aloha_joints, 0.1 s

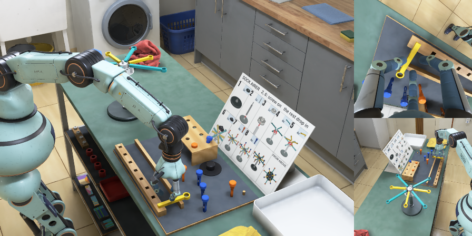R joints 57 65 49 1 66 -147, 345 -576 78, -6 1 -100, 1 100 1, 32, tips 0 -24 147, 21 12 146, -21 12 146. Torso joints 315. Base. Camera -159 -1608 1158, 38 73 -56, 89 -46 0
[1.001, 1.138, 0.854, 0.021, 1.146, -2.566, 0.22, 0.000, -0.024, 0.147, 0.021, 0.012, 0.146, -0.021, 0.012, 0.146, 0.315, 0.000, 0.000, 0.000]

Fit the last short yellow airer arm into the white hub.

[1.000, 1.147, 0.844, 0.020, 1.146, -2.564, 0.23, 0.000, -0.024, 0.147, 0.020, 0.012, 0.146, -0.021, 0.012, 0.146, 0.315, 0.000, 0.000, 0.000]
